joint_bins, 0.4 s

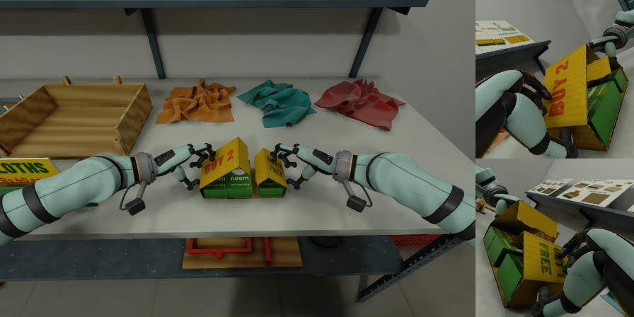R joints 56 62 -38 105 122 -29 -21, 583 -93 41, 11 67 -73, 55 57 61, 31, tips 13 9 91, 13 70 92, 5 36 63. L joints 62 63 -47 108 108 -19 -9, 582 66 43, 15 -66 -73, -57 55 -61, 31, tips 13 -9 91, 13 -69 91, 5 -37 63. Torso joints 106. Base. Head 0 26. Camera 257 0 404, 71 0 -70, 0 -100 0

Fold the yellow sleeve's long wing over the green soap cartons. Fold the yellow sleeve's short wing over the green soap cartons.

128 127 128 128 128 128 128 99 128 128 128 128 128 128 128 128 128 127 127 129 127 130 127 126 95 128 127 128 128 128 128 128 128 128 128 128 128 128 128 128
